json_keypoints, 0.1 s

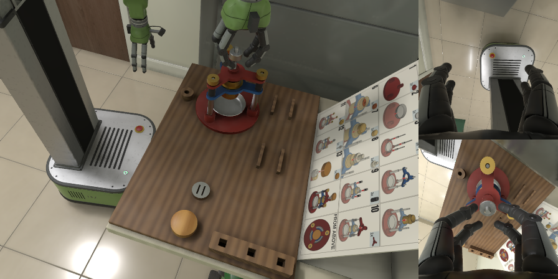R 560 -230 1067, 0 0 -100, 94 34 0, 35, tips 19 -25 147, 18 26 147, -18 19 145, -18 -19 145. L 209 161 696, 0 0 -100, 0 -100 0, 126, tips 18 74 147, 18 -74 147, -18 -74 147, -18 74 147. Base. Camera 536 -793 1526, -2 58 -81, 99 12 6
{"right": {"points": [560.2, -230.5, 1186.9, 533.7, -239.4, 1067.0, 585.8, -220.7, 1066.9], "thumb": [18.8, -25.4, 147.0], "index": [18.4, 26.0, 147.0], "middle": [-18.4, 18.5, 145.4], "ring": [-18.4, -19.2, 145.2]}, "left": {"points": [209.0, 160.8, 815.8, 208.8, 87.7, 695.8, 208.8, 233.8, 695.8], "thumb": [18.4, 74.0, 146.6], "index": [18.4, -74.1, 146.5], "middle": [-18.4, -74.0, 146.6], "ring": [-18.4, 74.1, 146.5]}, "base": [0.0, 0.0, 0.000]}

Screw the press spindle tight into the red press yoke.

{"right": {"points": [566.7, -224.5, 1187.1, 550.0, -245.9, 1067.1, 584.0, -203.7, 1067.1], "thumb": [18.8, -24.9, 147.0], "index": [18.4, 25.3, 147.0], "middle": [-18.4, 24.3, 146.2], "ring": [-18.4, -24.2, 146.2]}, "left": {"points": [208.8, 160.8, 815.8, 208.6, 87.8, 695.8, 208.6, 233.9, 695.8]}}
